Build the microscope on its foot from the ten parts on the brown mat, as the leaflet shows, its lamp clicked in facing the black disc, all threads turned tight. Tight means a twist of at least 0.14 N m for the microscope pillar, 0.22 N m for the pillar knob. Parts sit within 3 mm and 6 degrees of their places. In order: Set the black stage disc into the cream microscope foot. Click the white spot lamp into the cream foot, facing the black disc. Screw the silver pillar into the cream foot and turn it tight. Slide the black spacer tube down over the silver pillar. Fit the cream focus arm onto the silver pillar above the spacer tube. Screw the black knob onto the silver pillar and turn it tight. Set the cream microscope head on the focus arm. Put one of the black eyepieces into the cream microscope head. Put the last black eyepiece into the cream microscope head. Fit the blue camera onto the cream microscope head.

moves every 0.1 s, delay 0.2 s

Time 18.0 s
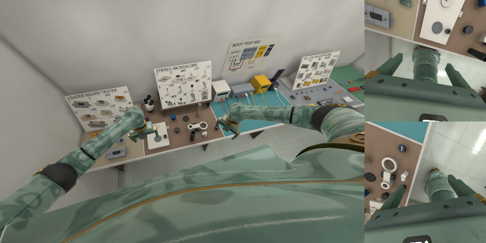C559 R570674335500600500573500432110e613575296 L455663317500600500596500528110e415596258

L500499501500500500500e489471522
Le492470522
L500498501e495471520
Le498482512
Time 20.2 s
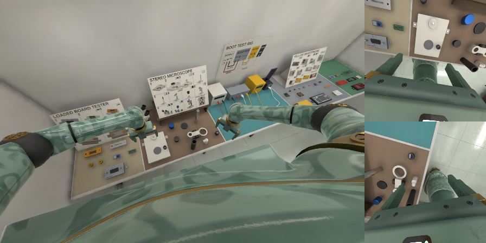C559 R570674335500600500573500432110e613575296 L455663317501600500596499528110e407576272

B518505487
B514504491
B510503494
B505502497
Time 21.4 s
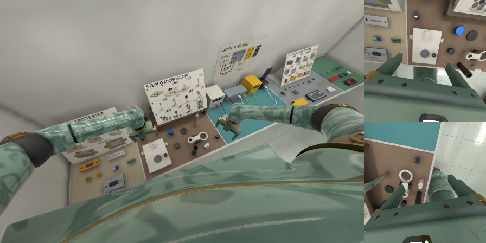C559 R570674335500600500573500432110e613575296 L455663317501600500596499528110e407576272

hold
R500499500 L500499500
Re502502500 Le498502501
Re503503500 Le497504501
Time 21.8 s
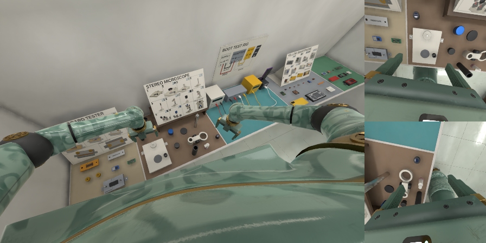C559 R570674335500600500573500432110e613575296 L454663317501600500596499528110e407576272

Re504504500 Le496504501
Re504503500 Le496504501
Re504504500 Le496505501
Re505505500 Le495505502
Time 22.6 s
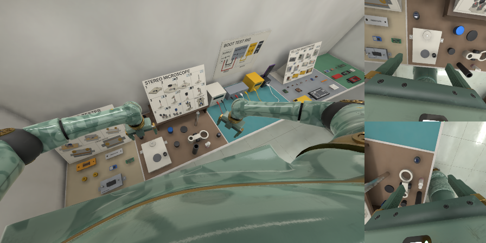C559 R570665334500600500573500432110e616570295 L455654316500600500596499528110e403571273

Re506508500 L500499500e494508503
Re506509499 Le494508503
Re506509499 Le494508503
R500499500e506509500 L501499500e495508503
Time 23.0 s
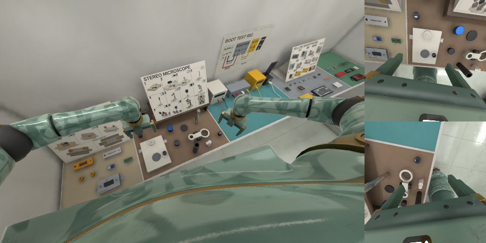C559 R570657334500600500573500432110e619566294 L455646316500600500596500528110e401567273

Re506509500 Le495509503
Re506510499 Le494509503
Re505511499 Le494508503
Re505510499 Le495508504
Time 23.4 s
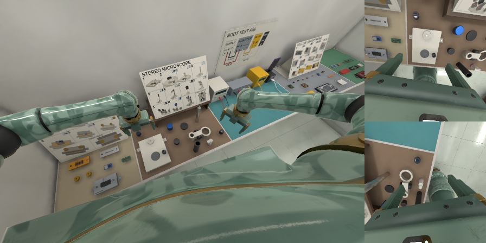C559 R571648333500600500573500432110e622561293 L455637315500600500596500528110e399562273

Re505510500 L501499499500500500500e495508504
Re505511499 Le495508504
Re504511499 Le495508504
Re504511500 Le496508504
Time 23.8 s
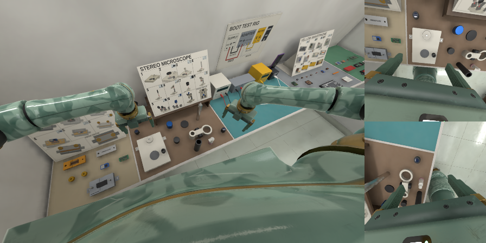C559 R571639331500600500573500432110e625556292 L456628313500600500596499528110e397556273

Re504511499 Le496508504
Re504511499 Le496508504
Re503511500 Le496507504
Re503512500 L500500499e496507504
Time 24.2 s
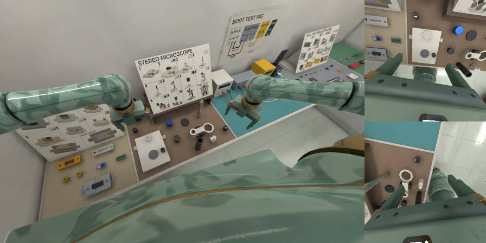C559 R572630330500600500573500432110e627552289 L456618312500600500596500528110e396550273

R500500500e503512499 Le496507504
Re503512500 Le497508504
Re503512500 L501500499e497507504
Re502513500 Le497507504
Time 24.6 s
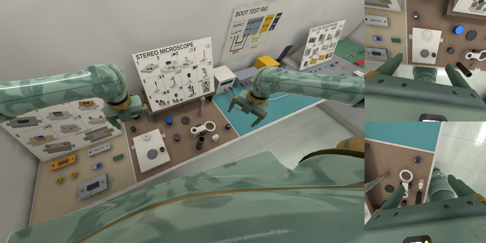C559 R572620327500600500573500432110e630548287 L457609309500600500596500528110e394544273

Re502512500 Le497506504
Re502511500 Le497506504
Re501510500 Le498506503
Re501509500 Le498505502
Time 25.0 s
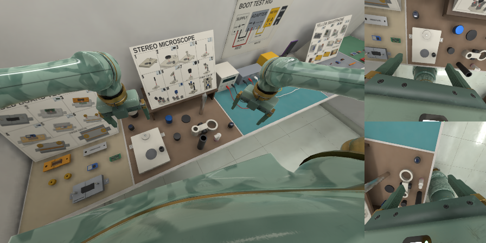C559 R573611325500600500573500432110e632544284 L457600307500600500596500528110e394538272

R500501499e501508500 Le498504502
Re501507501 Le499503502
Re500505501 L501501500e499503502
hold
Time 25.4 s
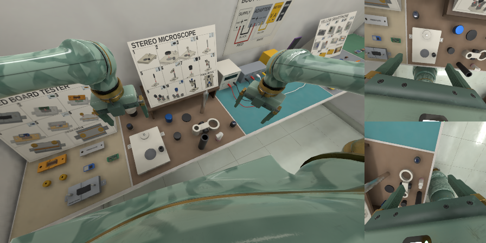C559 R574606323500600500573500432110e633542282 L458594305500600500596500528110e394535272

Re500504500 Le499502501
R500501500
hold
hold
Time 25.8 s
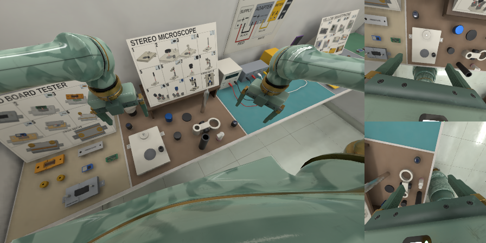C559 R574603322500600500573500432110e633541281 L458592304500600500596500528110e394533272

R500500499
hold
hold
R485502506500496500500 L485501495
R469504512500490500466 L469503491
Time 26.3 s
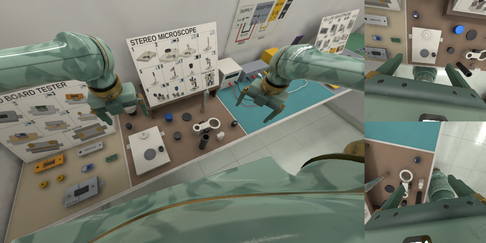C559 R574603322500600500573500432110e633541281 L458592304500600500596500528110e394533272

R455506518500483500500 L456504489
R448509522500477500500 L450504486
R445512523501473500500 L449505485
R445513522501472500500 L451505486
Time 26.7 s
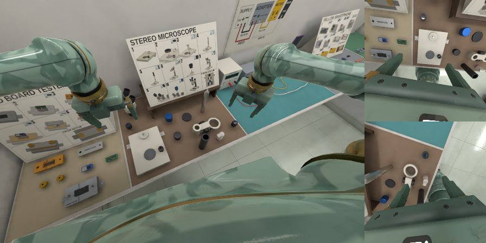C559 R562605327500600499582500443076e626550292 L447593301500600500596500528110e385534263

R446516522500473500500 L454504487
R446519522501473500500 L460503488
R448524522501472501500 L468502490
R451529521501473501500 L477501493
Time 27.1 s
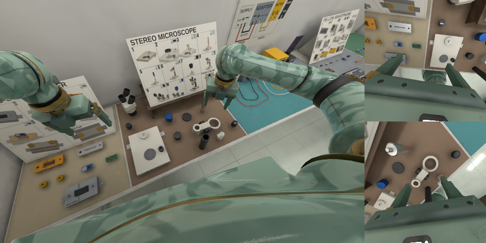C559 R538611337500600499598499481076e604562309 L425595295501600500596499528110e374537244

R458536517501474501500 L488501497
R465540514501475501500
R478540509501481500500
R490536505501489500500
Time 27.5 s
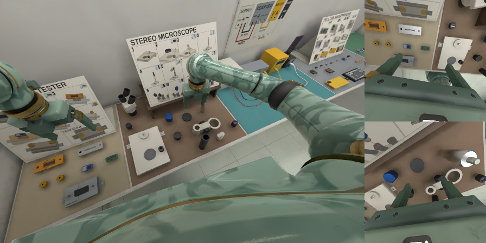C559 R516623346500600499598500522076e582573315 L415596292501600500596499528110e371538234

R497527502501495501500
R500519501
R501510500
R501504500
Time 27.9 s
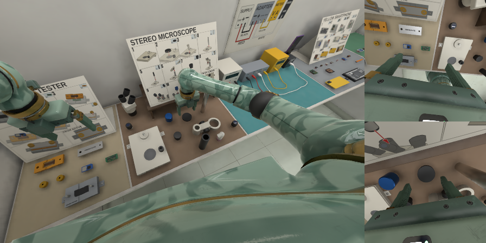C559 R510638348501600499592500540076e572581312 L415596292500600500596500528110e371538234

hold
hold
hold
R502508500
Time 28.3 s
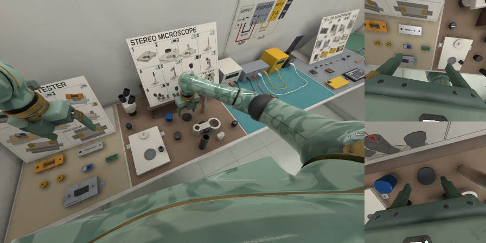C559 R510642349500600500591500541076e572582311 L415596292500600500596500528110e371538235

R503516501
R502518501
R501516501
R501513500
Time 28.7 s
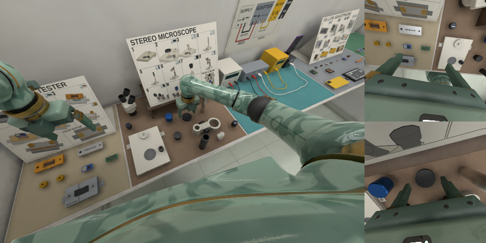C559 R510646349500600500591500541076e571583311 L415596292500600500596500528110e371538235

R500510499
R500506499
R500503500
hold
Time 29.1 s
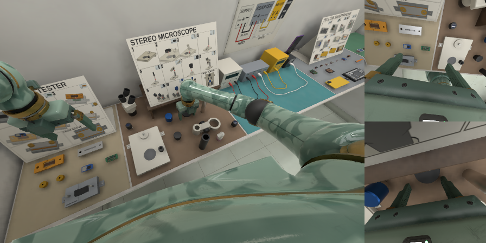C559 R510652349500600500591500541076e570586309 L415596292500600500596500528110e371538235

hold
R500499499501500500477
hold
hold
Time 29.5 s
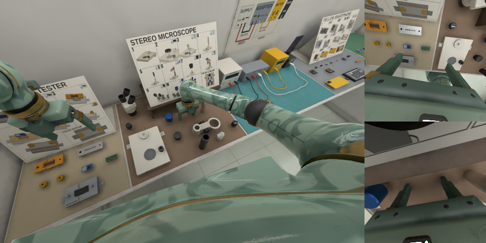C559 R510652349500600500591500541076e570586309 L415596292500600500596500528110e371538235

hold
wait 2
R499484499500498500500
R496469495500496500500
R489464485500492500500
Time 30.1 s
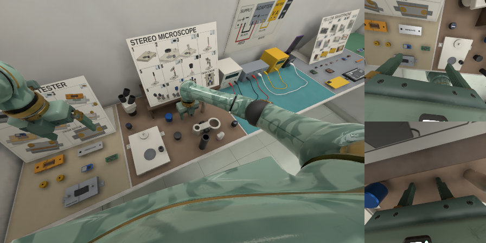C559 R510651349500600500591500541053e570586309 L415596292500600500596500528110e371538235

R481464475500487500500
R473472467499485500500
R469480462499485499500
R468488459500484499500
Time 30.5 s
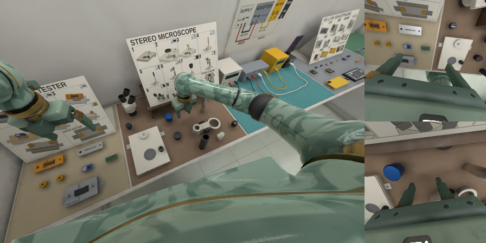C559 R504636341500600501584500554053e572582312 L415596292500600500596500528110e371538235

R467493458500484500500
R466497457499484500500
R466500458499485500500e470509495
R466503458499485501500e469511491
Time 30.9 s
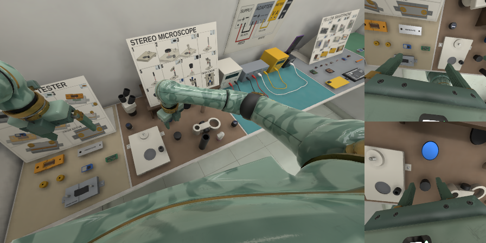C559 R490632323500600501569499573053e563581313 L415596292500600500596500528110e371538235

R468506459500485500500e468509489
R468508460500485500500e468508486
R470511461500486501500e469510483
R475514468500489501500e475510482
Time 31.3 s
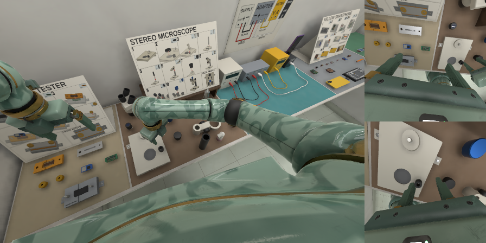C559 R475633305500600501550499587053e549584309 L415595292500600500596500528110e371538234

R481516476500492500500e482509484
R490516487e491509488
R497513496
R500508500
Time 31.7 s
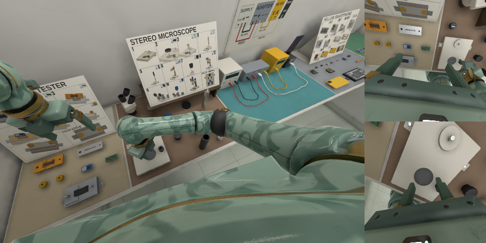C559 R465640292500600501536499593053e537588301 L415595292500600500596500528110e371538235

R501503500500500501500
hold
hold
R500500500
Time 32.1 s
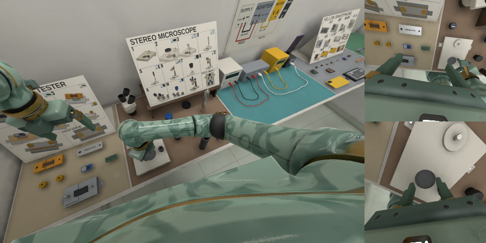C559 R465643292500600501536499593053e537590299 L415595292500600500596500528110e371538234

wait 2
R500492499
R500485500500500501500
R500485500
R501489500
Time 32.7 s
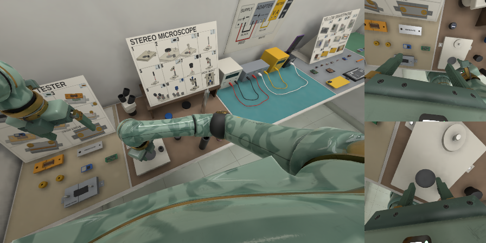C559 R465641292499600501536500593053e537590300 L415595292500600500596500528110e371538234

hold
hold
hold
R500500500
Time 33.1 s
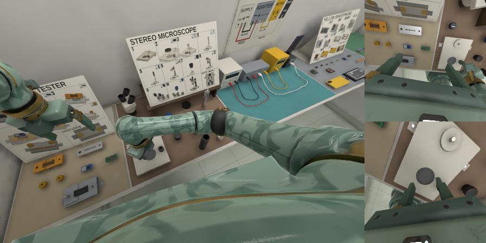C559 R465637292499600501536500593053e537588302 L415595292500600500596500528110e371538234

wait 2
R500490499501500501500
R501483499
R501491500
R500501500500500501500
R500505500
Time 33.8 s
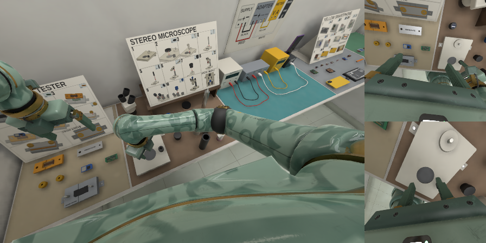C559 R465633292498600502536499593053e537587303 L415595292500600500596500528110e371538234

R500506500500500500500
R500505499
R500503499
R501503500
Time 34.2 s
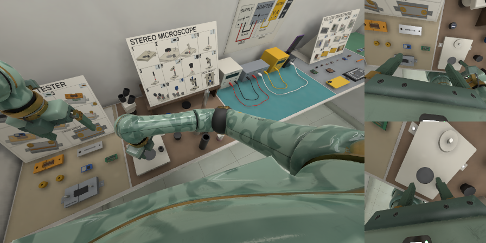C559 R465635292497600502536500593053e538587303 L415595292500600500596500528110e371538234

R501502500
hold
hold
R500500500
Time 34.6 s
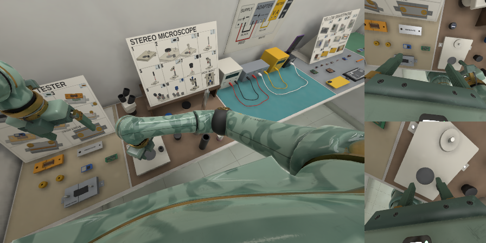C559 R465636292497600502536499593053e538588302 L415595292500600500596500528110e371538234

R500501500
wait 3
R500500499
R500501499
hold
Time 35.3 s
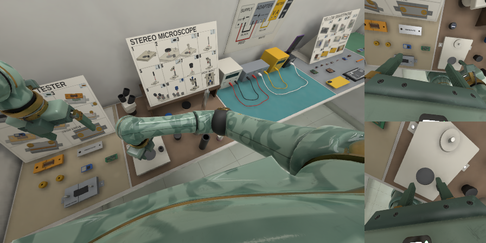C559 R465637292497600502536499593053e538588302 L415595292500600500596500528110e371538234

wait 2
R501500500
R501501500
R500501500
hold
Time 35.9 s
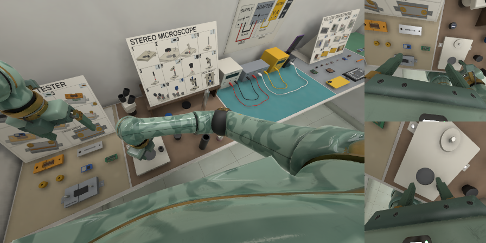C559 R465637292497600502536499593053e538588302 L415595292500600500596500528110e371538234

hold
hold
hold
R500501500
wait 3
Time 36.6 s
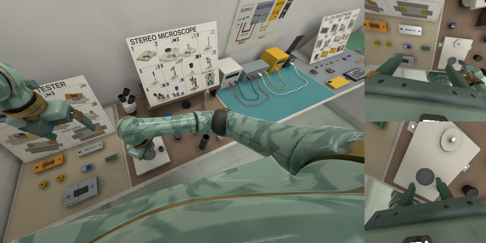C559 R465638292497600502536500593053e538589302 L415595292500600500596500528110e371538234

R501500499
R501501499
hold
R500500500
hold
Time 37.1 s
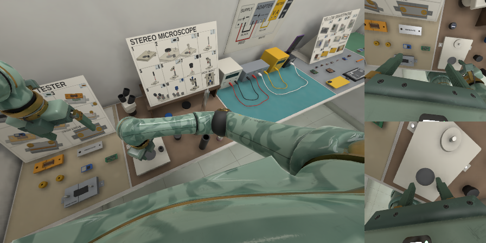C559 R465638292497600502536499593053e538589301 L415595292500600500596500528110e371538234

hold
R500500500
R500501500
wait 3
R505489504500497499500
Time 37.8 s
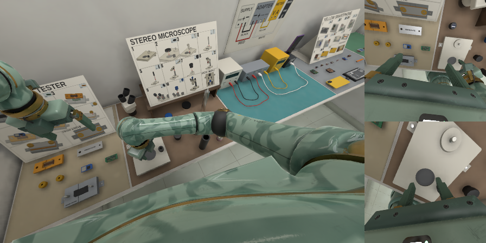C559 R465639292497600502536499593053e538589301 L415595292500600500596500528110e371538234

R511480509499492496523
R520482518498482491500
R528488525497472487500e505483515
R531493529498468485500e505485512
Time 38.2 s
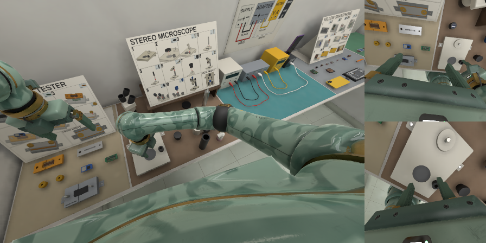C559 R468633295502600501527499596073e539586304 L415595292500600500596500528110e371538234

R530496529500467484500e503485511
R530497530503467484500e503484512
R529497531505468485500e506481514
R529497532507467485500e508479515
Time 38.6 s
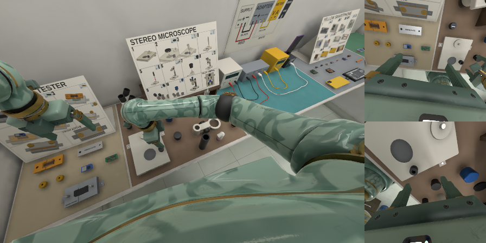C559 R481631308523597506478500598076e541579310 L415595292500600500596500528110e371538234

R528497532508467486500e512484512
R526497533510468488500e518489510
R525498533511468489500e525498506
R524499534513467490500e533507502
